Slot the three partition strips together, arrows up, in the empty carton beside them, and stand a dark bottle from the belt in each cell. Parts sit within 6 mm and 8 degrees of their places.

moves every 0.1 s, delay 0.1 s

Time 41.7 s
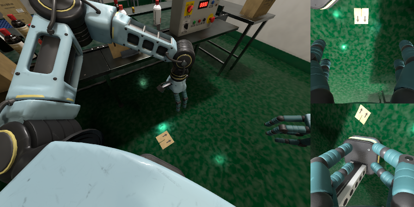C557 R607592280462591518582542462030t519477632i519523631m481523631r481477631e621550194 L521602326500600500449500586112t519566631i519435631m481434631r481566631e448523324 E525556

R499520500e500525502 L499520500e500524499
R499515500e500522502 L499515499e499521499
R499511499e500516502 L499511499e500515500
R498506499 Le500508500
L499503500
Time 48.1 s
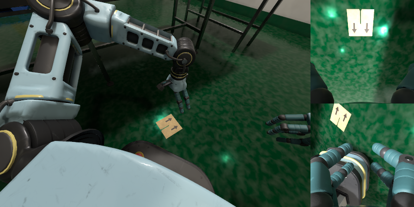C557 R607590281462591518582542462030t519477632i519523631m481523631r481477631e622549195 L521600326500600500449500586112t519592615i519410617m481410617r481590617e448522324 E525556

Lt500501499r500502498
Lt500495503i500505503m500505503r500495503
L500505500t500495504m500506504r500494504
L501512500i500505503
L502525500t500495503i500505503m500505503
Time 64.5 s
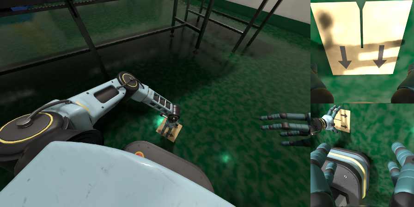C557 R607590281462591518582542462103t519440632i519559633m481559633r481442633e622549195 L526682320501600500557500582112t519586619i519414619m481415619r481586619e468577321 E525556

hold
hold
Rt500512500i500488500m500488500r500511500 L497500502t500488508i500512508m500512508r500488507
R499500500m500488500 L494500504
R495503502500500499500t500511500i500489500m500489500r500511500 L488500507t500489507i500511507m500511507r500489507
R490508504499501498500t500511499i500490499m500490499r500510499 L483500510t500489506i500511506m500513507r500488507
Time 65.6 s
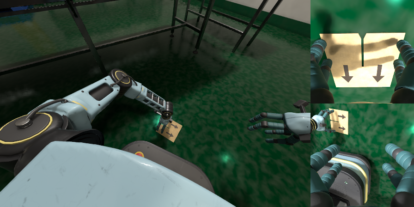C557 R597601285468593516584536459058t519465621i519539624m481539624r481460626e623551202 L514683328500600500556500583104t519559631i519439631m481440631r481562631e458575324 E525556

R447549522496503491500t500501500i500494497m500494497r500508497 L476501516500499500500t500495500i500505500m500505500r500495500
R447550523496503491500t500502498i500497496m500497496r500504495 L482501511t500496500i500505500m500505500r500497500
R447550523496503491500t500504498i500496498m500496498r500503499e493516561 L488501507t500497501i500505501m500505501r500495501
R447550523496504491500t500509495i500488494m500488494r500511495e487517564 L493500504t500489501i500516502m500516502r500483501
R447550523496504491500t500500498i500499497m500499497r500501496e479519567 Lt500499500i500501500m500501500r500499500
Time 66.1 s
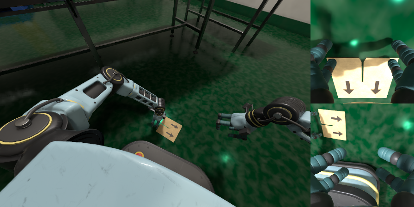C557 R575623295481598509586521453040t519472614i519528614m481528615r481471616e622558227 L505684333500600500555500583090t519553631i519446631m481447631r481553632e452574325 E525556

R447550523496504491500t500502498i500496497m500496497r500505497 Lt500502499
R447550523497503491500t500496500i500505500m500505500r500496498
R449550522497503492500 Li500497499
R452549521497503492500
R460548518497503493500
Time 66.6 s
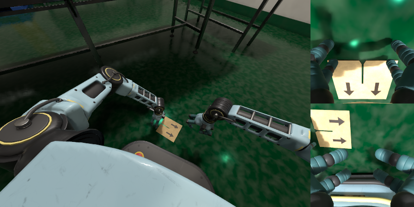C557 R552645305494600503585507448038t519472612i519527612m481527612r481473612e606569254 L505684334500600500555500583089t519553631i519447631m481448631r481552631e452574325 E525556

R468546514498502495500
R479545509
R488543505501501498500
R495542502
R499541500501500499500
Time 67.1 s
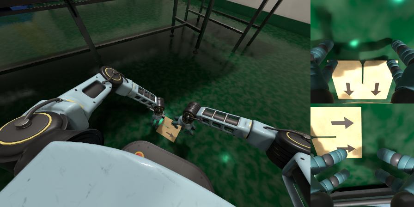C557 R541665310500600499584500445040t519472612i519528612m481528612r481472612e591579262 L505684334500600500555500583090t519553631i519447631m481448631r481552631e452574325 E525556

R501537500
R502531500
R502522500
R500514500
R500508499
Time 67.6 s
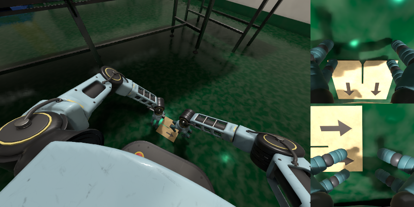C557 R541678310500600499584500445040t519472612i519528612m481528612r481472612e586585261 L505684334500600500555500583090t519553631i519447631m481448631r481552631e452574325 E525556

hold
hold
hold
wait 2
R501499501
R502499501
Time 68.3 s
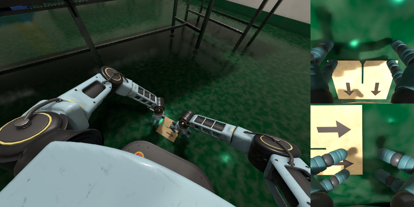C557 R541680310500600500584500445040t519472612i519528612m481528612r481472612e586586261 L505684334500600500555500583090t519553631i519447631m481448631r481552631e452574325 E525556

hold
hold
hold
R500500500502500502500 L500501500
R499501501504500505500 L500502500500499500500
R498502501506500510500 L499504501
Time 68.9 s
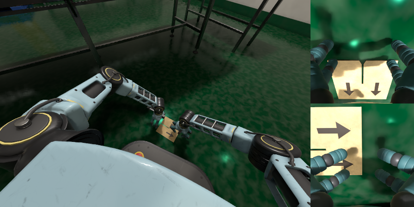C557 R542680310499600501584501445040t519472612i519528612m481528612r481472612e587586260 L505684334500600500555500583090t519553631i519447631m481448631r481552631e452574325 E525556

R496503502509500514500 L499505501
R496503502511500517500 L499506501
R496504502512500519500 L499506500
R497504502512500519500 L500505500
R497505502512501518500 L500503500
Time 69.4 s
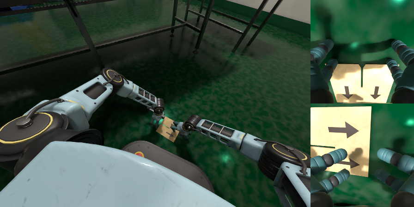C557 R539681311477596515581527448040t519472612i519528612m481528612r481472612e595589252 L505687334500600500554500584090t519553631i519447631m481448631r481552631e453576324 E525556

R497507502510501514500
R498510501507500511500 L500501500
R499512500504500506500
R500512500
R500510500 Lr500502499
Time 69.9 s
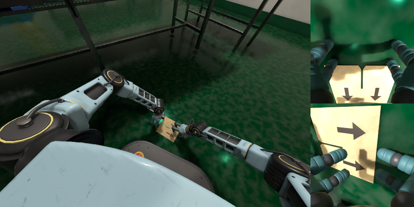C557 R538685312461589525574546451040t519472612i519528612m481528612r481472612e596592248 L505687334500600500554500584090t519553631i519447631m481447631r481552631e453576324 E525556

R500508500
R500506500
hold
Lm500499500
R500501500 Lr500499500
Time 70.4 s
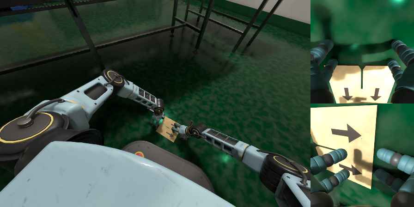C557 R538688312461589525574547451039t519472612i519527612m481527612r481472612e594594248 L505687334500600500554500584090t519553631i519447631m481447631r481553631e453577324 E525556

Lr500499501
Lt500500501
Rm500501501
R499501500i500502501m500502501
hold
R498501501 L500501500500500500500
R497501502
R496501502
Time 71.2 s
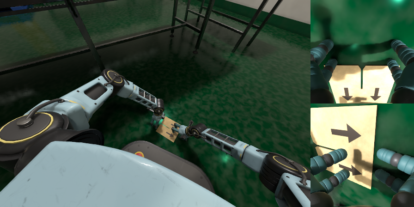C557 R538688313461589525574546451039t519472612i519527612m481528612r481472612e594594248 L505687334500600500554500584090t519553632i519447631m481447631r481553631e453576324 E525556

R495501503 Lt500500499
R495501503i500502502 Lm500501500
R494501503m500502502
R494501503i500503502
R494501503
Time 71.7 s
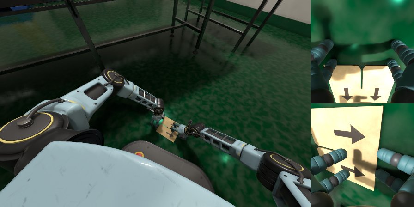C557 R536688314461589525574546451039t519472612i519528612m481528612r481472612e593594249 L505687334500600500554500584090t519553631i519447631m481447631r481553631e453576324 E525556

R495502502m500502502
R496502502 Lr500500499
R496502501
R496502501501500501500
hold
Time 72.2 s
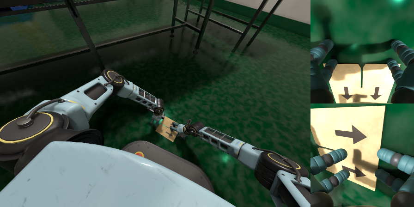C557 R535688315462589525574546451040t519472612i519528612m481528612r481472612e592594250 L505687334500600500554500584090t519553631i519447631m481447631r481553631e453577324 E525556

Ri500503502 L500500499r500499500
Rm500502502 Lr500499501
Lt500500501
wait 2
R498502500501500502500 L500501500m500500501
R498501500502500504500
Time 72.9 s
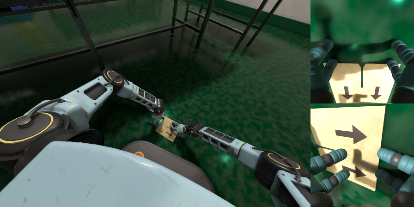C557 R535688315461589525574546452040t519472612i519528612m481528612r481472612e592594250 L505687334500600500554500584090t519553632i519447631m481447631r481553631e453576324 E525556

R498501501503500505500m500502502 L500502500t500500499
R498501500504500506500
R497501500504500506500 L500503499
R497501500504500506500
R497501500504500506500 Lm500501500
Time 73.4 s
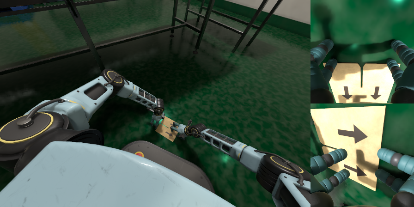C557 R535687315455585529571553454040t519472612i519528612m481528613r481472612e593595247 L505687334500600500554500584090t519553631i519447631m481447631r481553631e453577324 E525556

R497501500504500507500
R498501500504500506500
R497502501504500505500m500502501
R497502501503500504500 Lm500501500
R497502501
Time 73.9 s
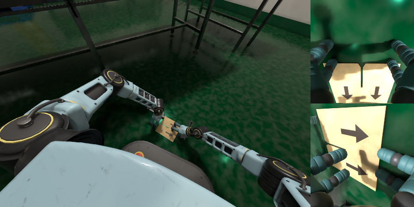C557 R535687315450580532567560456040t519472612i519528612m481528612r481472612e594597244 L505687334500600500554500584090t519553631i519447631m481447631r481553631e453577324 E525556

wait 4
R496501501
R496500501i500503503
R496498501m500503502
R496497501
R497495501
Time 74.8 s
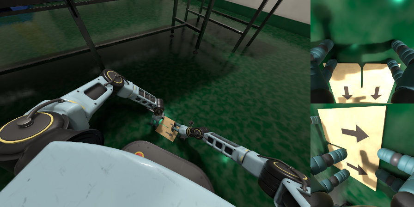C557 R535687315449580533567560456040t519472612i519529613m481529613r481472612e594597244 L505687334500600500554500584090t519553631i519447631m481447631r481553631e453577324 E525556

R497493501m500501500
R496491501m500500499
R496490501i500499499m500499498e504494503
R496490502m500498498
R496492502i500498498m500497498
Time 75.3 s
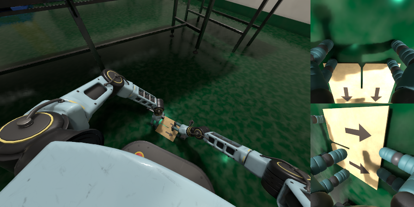C557 R535684315449579533566561457043t519472612i519531615m481531614r481472612e596594244 L505687334500600500554500584090t519553631i519447631m481447631r481553631e453576324 E525556

R496493502i500498498 Li500500501
Ri500498498m500497497
Ri500498498
hold
Ri500499499m500498498
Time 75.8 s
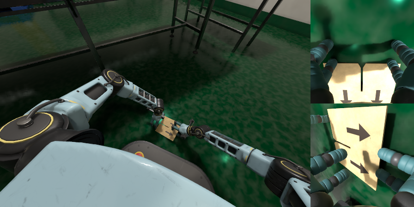C557 R535682315449579533566561457040t519472612i519528612m481528612r481472612e597594244 L504687334500600500554500584090t519553631i519447631m481447631r481553631e453577324 E525556

hold
hold
R496497501501500502500m500499499
R496494502502500502500 Lm500501501
R495491502502500503500 Li500501500
R495489502503500504500
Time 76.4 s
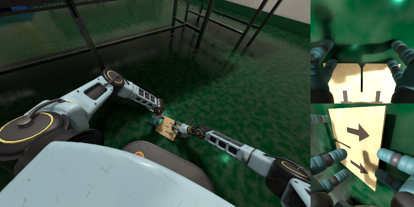C557 R535681315448579533566562457039t519472612i519528612m481528612r481472612e598593244 L504687334500600500554500584090t519553631i519447632m481447631r481553631e453576324 E525556

R495488502503500504500
R494487503503501505500m500499500 Li500501499
R493486503503500505500m500500501 Lm500501500
R493485504503500505500i500501501
R492485504504500506500m500501501
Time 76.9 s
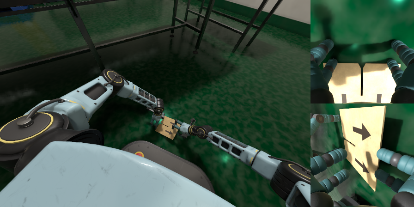C557 R534675316444574536562567459039t519472612i519527612m481527611r481472612e600592242 L504687335500600500554500584089t519553631i519448631m481447631r481553631e453577324 E525556

R492485504504500506500 Li500499500
R491485505504500506500i500501501
R491485505504500506500
R490485505504501506500m500501501
R490485505504501506500
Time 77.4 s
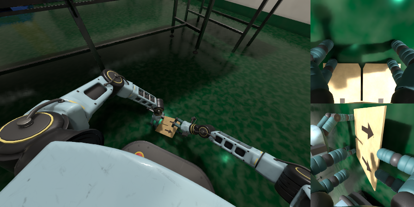C557 R532668317439569540558573463039t519472612i519527612m481527611r481472612e602592240 L504687335500600500554500584090t519553631i519447631m481447631r481553631e453577324 E525556

R489486505504500506500i500502502m500502502
R490488505504500506500
R490489505504500506500i500503502
R490490505504500506500
R490491505503500505500
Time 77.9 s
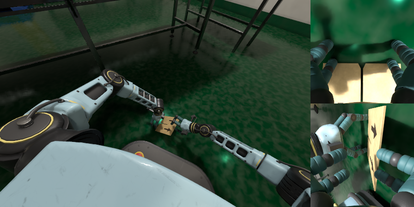C557 R529662319434562543552579466039t519472612i519527611m481527611r481472612e602593238 L504687335500600500554500584090t519553631i519447631m481447631r481553631e453577324 E525556

R491492505503500505500i500504503m500503503
R491493504503500504500
R492495503m500504503 Lr500498501
R494497503502500502500
R495499502501500502500i500505503m500504503
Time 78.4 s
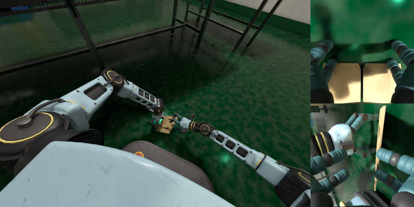C557 R527658320432557545548582469039t519472612i519527612m481527611r481472612e602594238 L504687335500600500554500584090t519553631i519447631m481447631r481553631e453577324 E525556

hold
Rm500505504
Ri500506503 Lm500502500
hold
R497502500502500503500i500506503m500505504
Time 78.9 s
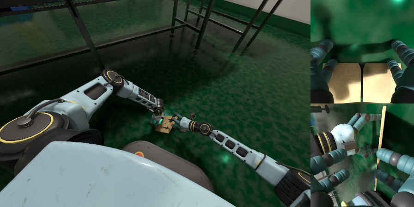C557 R527658321431557545547582469039t519472612i519527612m481527612r481472612e602594237 L504687335500600500554500584090t519553631i519447631m481447631r481553631e453577325 E525556

R497502500503500504500
R497502500504500506500i500506503m500506504 Lm500502501
R497501500505500507500
R497501500506500509500
R498502500507500510500 Lr500498500
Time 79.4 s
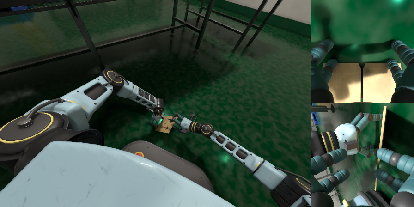C557 R527657320427549547541587473039t519472612i519527612m481527612r481472612e600598233 L504687335500600500554500584090t519553631i519447631m481447631r481553631e453577325 E525556

R498502500507500511500i500507503
R498502499507500511500
R498501499508500511500
R499502499508501512500m500507503
R498502499508501512500
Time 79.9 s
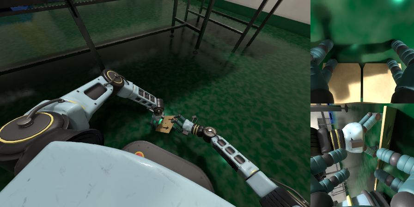C557 R528657320421533551528594482039t519472612i519527612m481527612r481472612e593606226 L504687335500600500554500584090t519553631i519447631m481447631r481553631e453577324 E525556

R499502500508501512500i500508503m500508503
R498501500507500511500
R498502500507500511500
R498502500506500510500i500509503m500509504
R498502500506500509500
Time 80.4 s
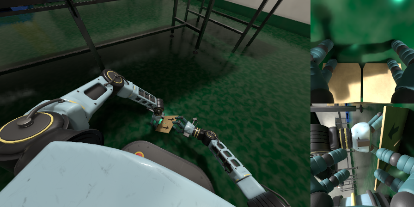C557 R528656319417516554513599491039t519472612i519527612m481527612r481472612e586611224 L504687335500600500554500584090t519553631i519447631m481447631r481553631e453577325 E525556

R498502500505500508500
R497501500505500507500m500510504
R497502500i500510503
hold
hold
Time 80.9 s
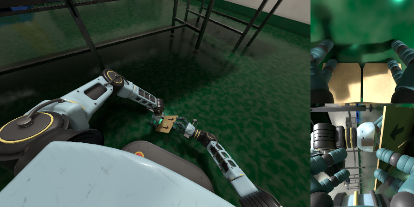C557 R529656319416507554505600496039t519472612i519527612m481527612r481472612e582612224 L504687335500600500554500584090t519553631i519447631m481447631r481553631e453577324 E525556

R496502501501501501500m500511503
Ri500511503 Lr500497501
hold
Rm500512504
R495501501i500511503
R494500502
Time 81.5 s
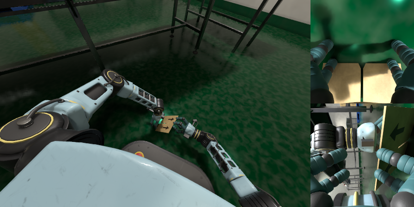C557 R529656319417506555505600496039t519472612i519527612m481527612r481472612e582613224 L504687335500600500554500584090t519553631i519447631m481447631r481553631e453577325 E525556

R492499504i500512503m500512504
R491499504
R490498505m500513504
R490498505i500512504m500513505
R489499506i500513504m500514505 Lm500503501
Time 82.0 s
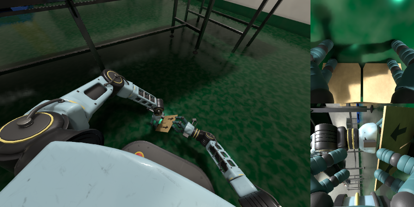C556 R527654320417506555505600497039t519472612i519527612m481527611r481472612e582613225 L504687335500600500554500584090t519553631i519447631m481447631r481553631e453577325 E525556

R489499506
R489500505m500515505
R490499505i500501499
R492499504i500497497m500519506
R494498504i500496496m500506501
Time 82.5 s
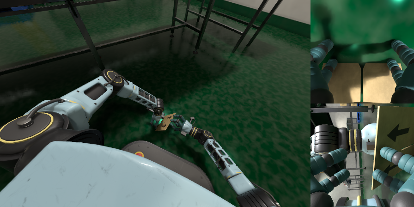C557 R524653322417506555505600496044t519472612i519533616m481530614r481472612e580613226 L504687335500600500554500584090t519553631i519447631m481447631r481553631e453577324 E525556

Ri500497498m500497497
R498499500m500495496
hold
Rm500498498
hold
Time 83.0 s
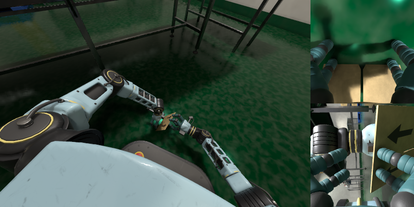C557 R522653323417505555504600497040t519472612i519528613m481528613r481472612e579613226 L505687334500600500554500584090t519553631i519447631m481447631r481553631e453577324 E525556

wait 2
R500501500499500498500
R500502501497500496500
R499503501496499494500
R499503501495499493500 Lm500503500
R499504501494500491500
